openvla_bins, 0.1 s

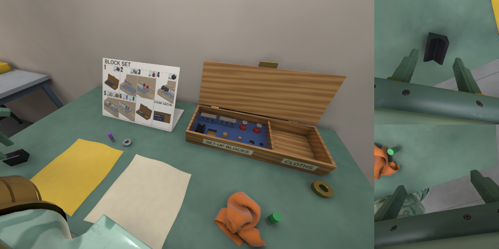R 352 181 156, 0 73 68, 90 30 -32, 110. L -681 93 504, 0 74 67, 48 59 -65, 60. Base. Head 26 43. Camera 1346, 0 -73 -68

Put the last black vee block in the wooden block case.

128 128 128 128 128 128 255 127 132 134 128 128 128 139 128 128 128 128 128
